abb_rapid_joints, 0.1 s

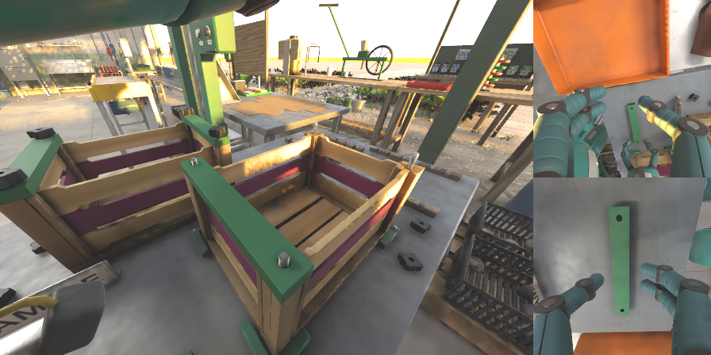R joints 91 22 -89 115 -106 78 120, 267 46 84, 0 0 -100, -99 11 0, 45, tips 0 -32 145, 12 30 146, -12 31 146. L joints 101 106 -87 138 -78 78 31, 298 329 252, 0 0 -100, 93 -36 0, 39, tips 0 29 145, 12 -27 146, -12 -28 147. Torso joints 471. Base. Head -46 34. Camera 169 -64 300, 58 -59 -56, -72 -70 0
T_ROB_R: MoveAbsJ [91.1,22.0,-89.1,115.2,-105.5,78.5,120.1], vmax, fine, tool0;
T_ROB_R: g_MoveTo 45.2;
T_ROB_R: Set_thumb [0.0,-31.7,145.3];
T_ROB_R: Set_index [11.5,30.3,146.4];
T_ROB_R: Set_middle [-11.5,30.8,146.3];
T_ROB_L: MoveAbsJ [100.7,106.3,-87.0,138.4,-77.8,78.4,30.5], vmax, fine, tool0;
T_ROB_L: g_MoveTo 39.4;
T_ROB_L: Set_thumb [0.0,29.0,145.1];
T_ROB_L: Set_index [11.5,-27.5,146.2];
T_ROB_L: Set_middle [-11.5,-27.6,146.8];
Set_torso [470.8];
Set_base [0.0,0.0,0.0];
Set_head [-45.9,34.2];

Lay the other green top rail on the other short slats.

T_ROB_R: MoveAbsJ [89.2,21.4,-90.4,113.5,-107.5,77.1,119.8], vmax, fine, tool0;
T_ROB_R: Set_thumb [0.0,-31.7,144.8];
T_ROB_R: Set_index [11.5,31.2,146.4];
T_ROB_R: Set_middle [-11.5,31.0,146.2];
T_ROB_L: g_MoveTo 39.6;
T_ROB_L: Set_thumb [0.0,29.1,145.1];
T_ROB_L: Set_index [11.5,-27.6,146.2];
T_ROB_L: Set_middle [-11.5,-27.7,146.7];
Set_base [0.0,-0.1,0.0];
Set_head [-45.8,34.3];
